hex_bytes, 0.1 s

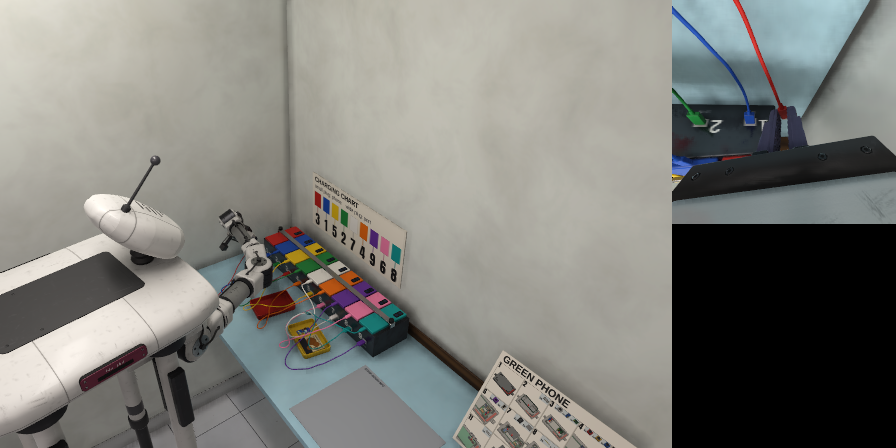R -325 1227 1774, 25 87 42, -85 -1 52, 11. Base. Camera 1297, 1 53 85, 100 -3 0

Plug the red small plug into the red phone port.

7B476E78C8948008F9FFF800800800
